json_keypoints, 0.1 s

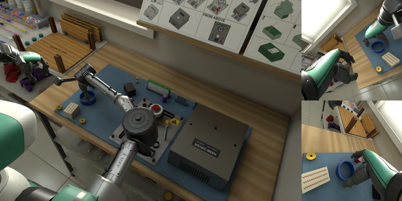R 594 113 61, 0 0 -100, 77 63 0, 88, tips 15 -5 125, 24 99 126, 6 98 125, -10 40 66, -22 39 60. L 518 268 170, -1 -1 -100, -99 16 0, 34, tips 15 -22 124, 24 -71 125, 6 -72 126, -10 -40 66, -22 -39 59. Base. Camera 20 -381 811, 63 20 -75, 34 -94 4
{"right": {"points": [593.6, 113.6, 181.4, 552.1, 79.0, 61.3, 635.8, 147.5, 61.4], "thumb": [14.9, -4.7, 124.9], "index": [24.0, 98.5, 125.6], "middle": [6.3, 98.1, 125.4], "ring": [-9.7, 40.4, 65.7], "little": [-21.6, 39.0, 59.6]}, "left": {"points": [518.7, 269.0, 289.8, 491.4, 272.8, 169.9, 544.9, 263.9, 169.7], "thumb": [15.0, -22.0, 124.0], "index": [24.0, -70.9, 125.2], "middle": [6.4, -71.6, 125.6], "ring": [-9.8, -40.2, 65.9], "little": [-21.7, -38.7, 59.4]}, "base": [0.0, 0.0, 0.000]}

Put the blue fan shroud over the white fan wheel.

{"right": {"points": [592.6, 113.1, 178.9, 551.3, 78.8, 58.9, 634.5, 146.8, 59.0], "thumb": [15.0, -4.6, 124.9], "index": [23.9, 97.8, 125.6], "middle": [6.3, 98.4, 125.4], "ring": [-9.7, 40.5, 65.5], "little": [-21.4, 39.0, 59.7]}, "left": {"points": [518.8, 268.9, 289.8, 491.4, 272.8, 169.9, 544.9, 263.8, 169.7], "thumb": [15.2, -21.6, 124.5], "middle": [6.4, -71.7, 125.6], "ring": [-9.9, -40.2, 65.2], "little": [-21.5, -38.7, 59.5]}}
